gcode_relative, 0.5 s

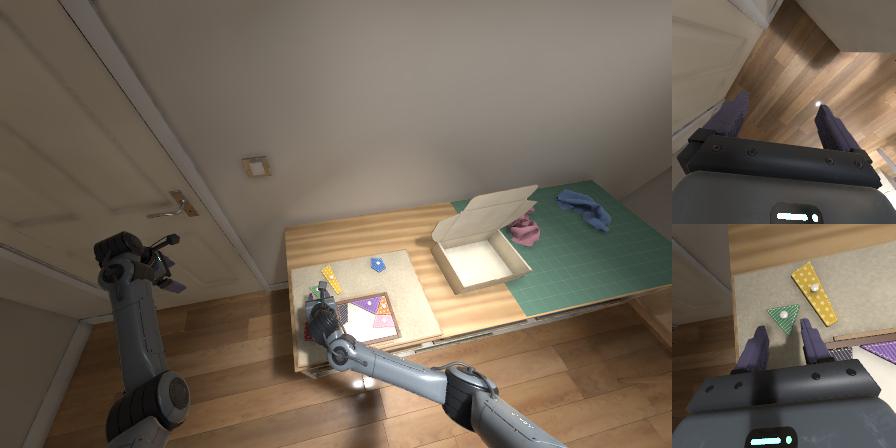R 513 -6 88, 67 0 -75, 1 -100 0, 46. L 622 441 220, 9 -3 -100, -88 -47 -7, 94. Camera 232 -14 899, 59 -11 -80, -19 -98 0

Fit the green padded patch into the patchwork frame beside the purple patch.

T1 G91 G1 X13.4 Y0.6 Z-7.4 A0.0 B0.0 C0.0 S39.8
T2 G91 G1 X-0.1 Y0.1 Z0.0
